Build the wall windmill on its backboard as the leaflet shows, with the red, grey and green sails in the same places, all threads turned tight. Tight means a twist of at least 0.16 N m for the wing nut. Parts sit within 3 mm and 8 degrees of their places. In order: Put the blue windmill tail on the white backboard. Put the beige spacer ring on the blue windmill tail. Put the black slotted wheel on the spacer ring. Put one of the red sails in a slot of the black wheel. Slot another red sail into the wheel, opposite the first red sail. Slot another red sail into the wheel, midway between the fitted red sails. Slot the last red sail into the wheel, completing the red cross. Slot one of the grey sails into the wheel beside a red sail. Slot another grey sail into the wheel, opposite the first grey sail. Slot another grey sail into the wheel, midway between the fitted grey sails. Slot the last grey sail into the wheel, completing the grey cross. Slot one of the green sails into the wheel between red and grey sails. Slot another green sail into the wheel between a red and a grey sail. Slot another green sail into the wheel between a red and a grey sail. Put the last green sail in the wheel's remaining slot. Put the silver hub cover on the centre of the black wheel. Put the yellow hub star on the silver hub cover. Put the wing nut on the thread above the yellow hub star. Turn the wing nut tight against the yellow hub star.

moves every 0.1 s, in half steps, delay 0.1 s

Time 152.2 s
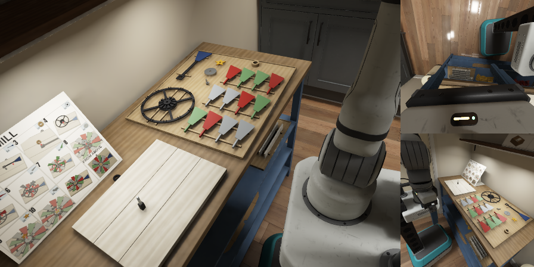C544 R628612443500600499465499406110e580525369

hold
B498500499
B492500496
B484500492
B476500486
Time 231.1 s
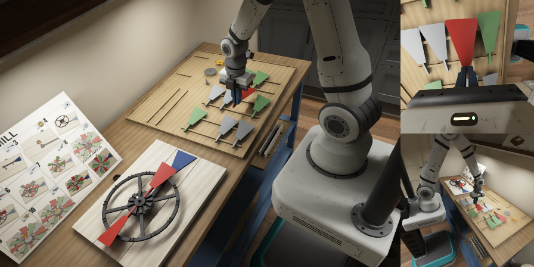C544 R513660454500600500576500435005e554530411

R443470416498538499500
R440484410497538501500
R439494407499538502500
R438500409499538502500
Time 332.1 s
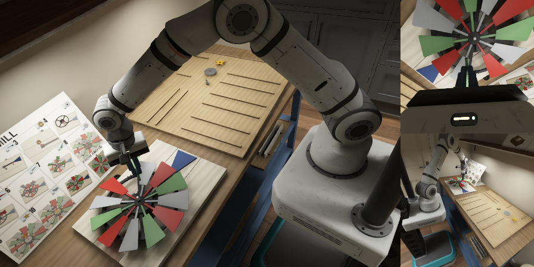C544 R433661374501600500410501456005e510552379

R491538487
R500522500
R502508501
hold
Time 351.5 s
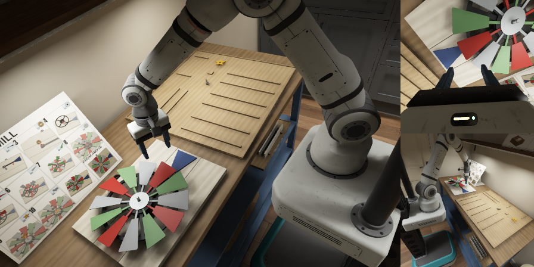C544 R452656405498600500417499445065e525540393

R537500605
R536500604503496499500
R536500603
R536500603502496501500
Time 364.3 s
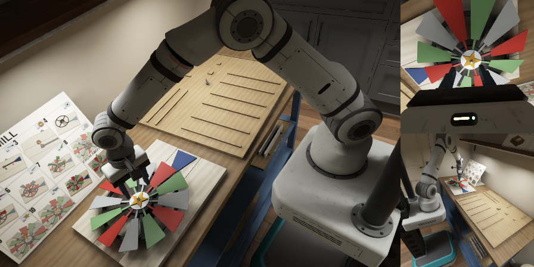C544 R439657370499600500428499430055e517546379

R536494607500476500500
R536498607500474500500
R536498607503474499500
R536500607503474499500
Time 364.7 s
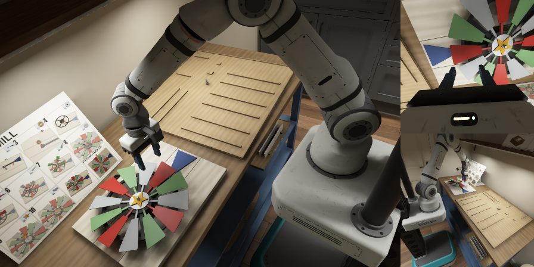C544 R447656393499600499443499418055e522542390

R536500609502474501500
R537500610500476500500
R538498608501476498500
R536500607503474499500
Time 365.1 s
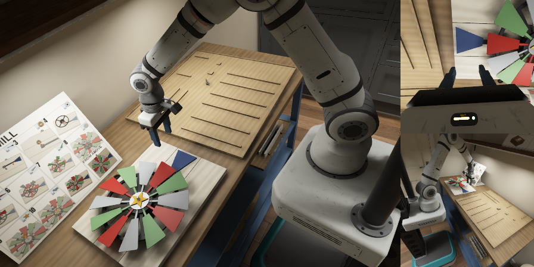C544 R455656416500600499459499409055e526540400

R536500607502474501500
R536500607502476501500
R536498607502476501500
R536500607503474499500
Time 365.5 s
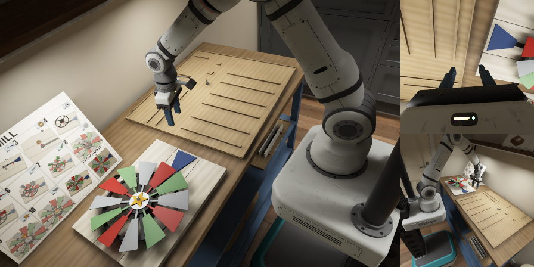C544 R463656442499600499479499402055e530540410

R537500610501474498500
R537500610501474498500
R536500607502474501500
R536500607502474501500
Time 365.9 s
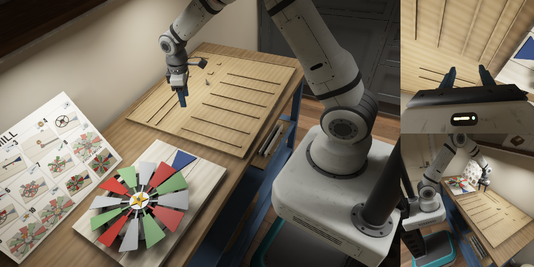C544 R470656463500600499497499400055e532543421

R536500607502476501500
R536500607503476499500
R538500608503474499500
R538504608502474501500
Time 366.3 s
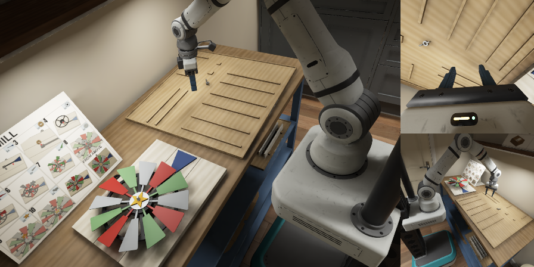C544 R478656486500600500515500401055e534548432

R537516605500476500500
R536528600500478500500
R527546585503484499500
R522562564
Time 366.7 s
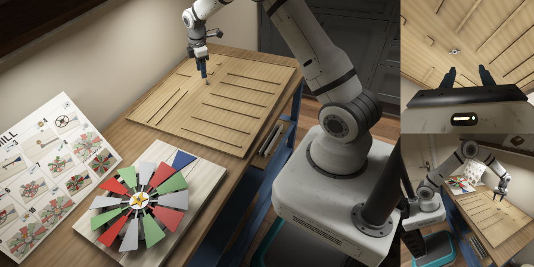C544 R486660508500600499532499405055e535558445

R512560535
R505546513
R500524500
hold
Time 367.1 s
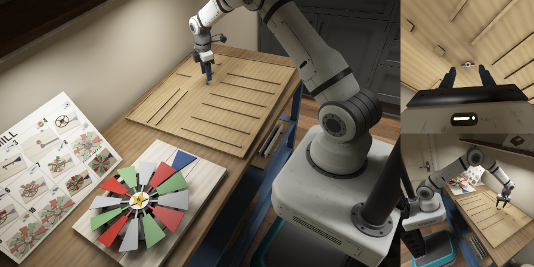C544 R488672514500600500534500406055e533564450

R500500500
hold
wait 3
R499512497
R499524497
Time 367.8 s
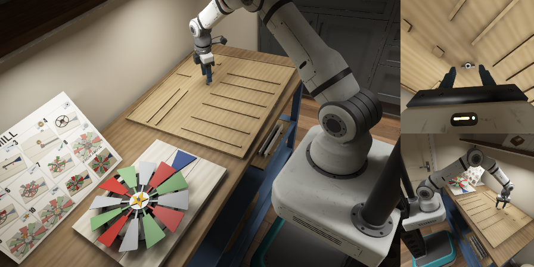C544 R488672514500600500534500406055e533564451

R499528497
R501524498
R501514498
hold
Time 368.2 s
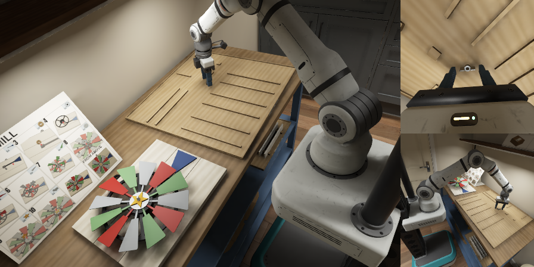C544 R488678514500600500534500406055e532566452

hold
R500500500500500500460
R500500500500500500460
R500500500500500500460
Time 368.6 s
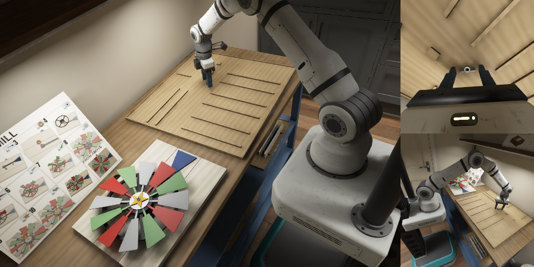C544 R488678514500600500534500406041e532567452

R502498501500500500460
R502498501500500500462
hold
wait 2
R500478500500498500500
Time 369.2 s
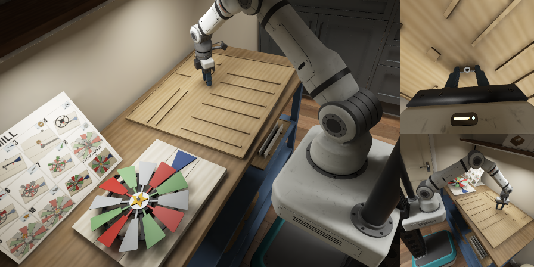C544 R488678514500600500534500406037e532566452

R499456497499496502500
R495434487499482502500
R493424474500468500500
R485428454501462498500
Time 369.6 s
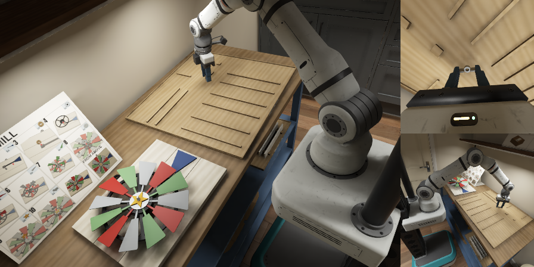C544 R487668512499600500542500409037e534559447

R480444437500462500500
R475462423500462500500
R472476417498460499500
R469488413498460499500
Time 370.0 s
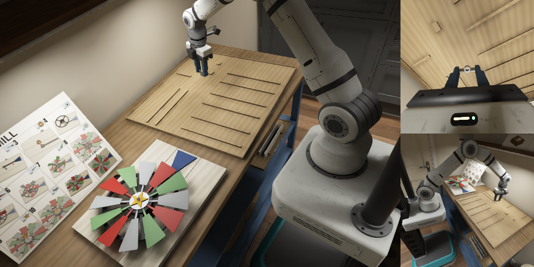C544 R482656496500600500569500428037e535550436

R469494413500462500500
R472496413500462500500
R472498413500460500500
R470500412500460500500
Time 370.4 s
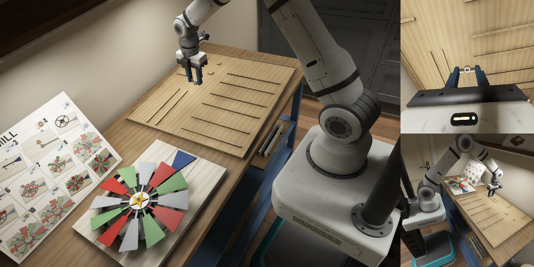C544 R476656477500600500587500451037e533545426

R470498412500462500500
R470498412497462501500
R471498414497460501500
R471500414500460500500
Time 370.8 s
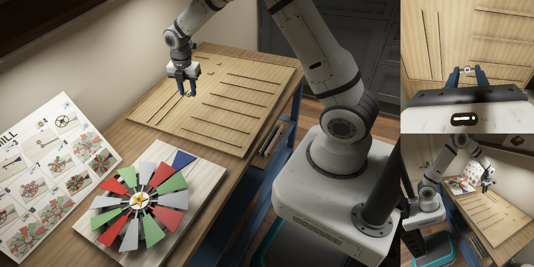C544 R470656461500600500597500474037e531542417

R470500412500462500500
R470498412500462500500
R472498413500462500500
R472498413499460502500
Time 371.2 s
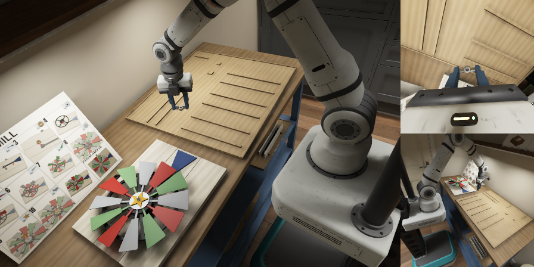C544 R464656442501600501600499504037e529540408

R470500412497460501500
R472500413498462499500
R471500414500462500500
R472498413500462500500
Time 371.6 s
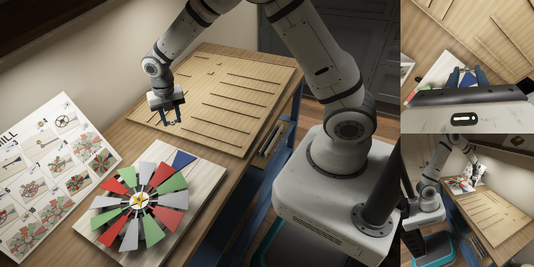C544 R457656423501600500595499532037e527540400

R472498413499460502500
R470500412497460501500
R470498412498462499500
R469498413500462500500
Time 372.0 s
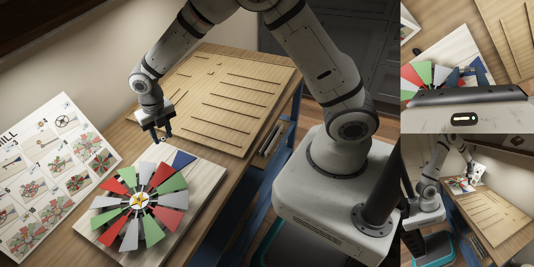C544 R451655405501600500581500558037e523541392

R472500413500462500500
R472500413499460502500
R472500413499460502500
R472498413499462502500
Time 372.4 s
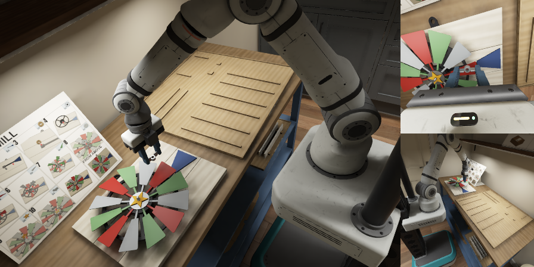C544 R444655384500600501558500582037e520543384

R472500413498462499500
R471504414498466499500
R474512422500470500500
R481520444500482500500
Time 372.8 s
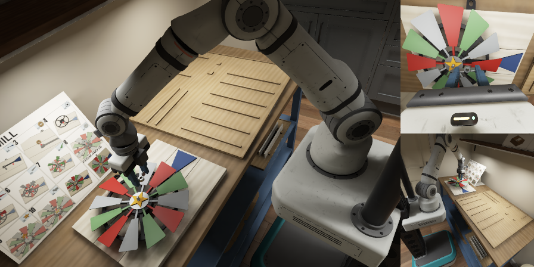C544 R438656368501600500538500593037e515548376

R489524468
R495516487
hold
hold
